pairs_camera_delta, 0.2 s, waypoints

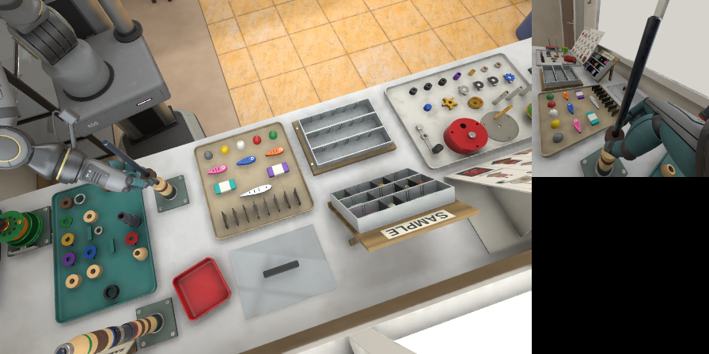R -250 -4 575, 38 -6 92, 75 60 -28, 14, tips 13 21 105, 12 57 105, 6 37 53. Base. Camera 1419, -6 -35 -93

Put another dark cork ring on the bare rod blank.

position x=+1 y=+13 z=+32 rotation rx=-0.1 ry=+0.0 rz=+0.1 grip=-14 thumb thumb_x=+1 thumb_y=+12 thumb_z=-3 index index_x=+2 index_y=-11 index_z=-3 middle middle_x=+0 middle_y=+0 middle_z=+0
